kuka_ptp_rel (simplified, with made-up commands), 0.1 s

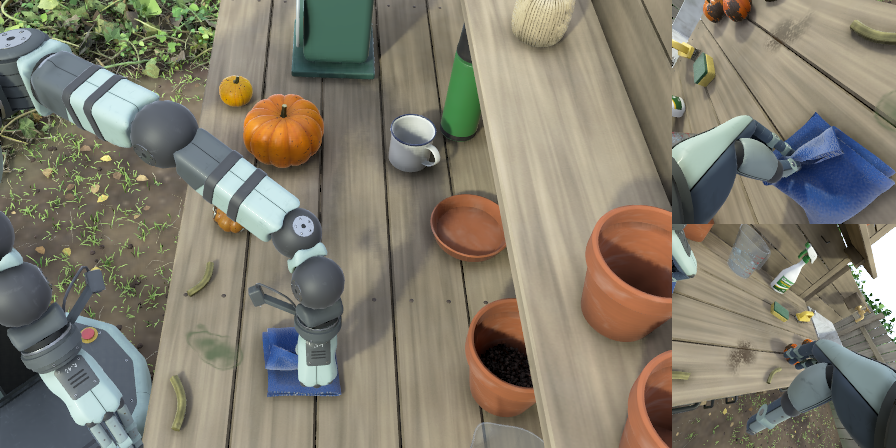R joints 125 2 62 82 62 -2 -10, 580 2 1072, 0 0 -100, 100 0 0, 81, tips 13 -10 103, 18 89 104, 3 90 105, -11 90 102. L joints 102 10 -10 37 -29 -52 -26, 640 280 921, -31 26 -92, -71 58 40, 0, tips 11 -29 105, 15 -43 105, 5 -38 53, -9 -36 47. Torso joints 758. Camera 1013 -95 1909, -43 47 -77, 71 71 5

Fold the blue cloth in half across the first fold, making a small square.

L: PTP_REL {A1 -0.33, A2 0.05, A3 0.30, A4 -0.66, A5 0.17, A6 -0.39, A7 -0.02}
